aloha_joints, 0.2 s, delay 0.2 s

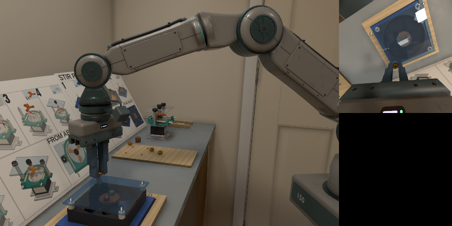R joints 4 48 8 63 -6 70 45, 707 -3 76, 0 0 -100, 67 75 0, 15. Torso joints 405. Base. Camera 609 585 341, -10 -97 -22, -100 10 2
[0.076, 0.833, 0.136, 1.091, -0.102, 1.226, 0.780, 0.13, 0.405, 0.000, 0.000, 0.000]

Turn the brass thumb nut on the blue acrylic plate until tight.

[-0.020, 0.827, -0.044, 1.103, 0.034, 1.213, 1.636, 0.00, 0.405, 0.000, 0.000, 0.000]
